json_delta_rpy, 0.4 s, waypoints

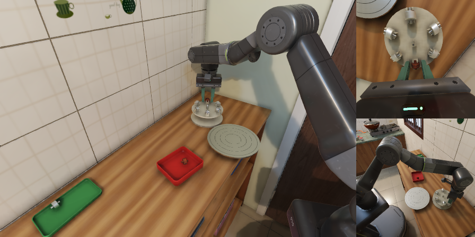R 482 -520 74, 0 0 -100, 100 10 0, 31. Base. Camera 426 297 520, 20 -80 -57, -97 -22 -3

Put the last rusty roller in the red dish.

{"arm": {"position": {"x": -0.2, "y": -0.2, "z": 0.6}, "rotation": {"roll": -0.4, "pitch": -0.1, "yaw": 0.0}, "grip": 0.00}, "base": {"forward": -0.1, "left": -0.2, "turn_left": 0.0}}
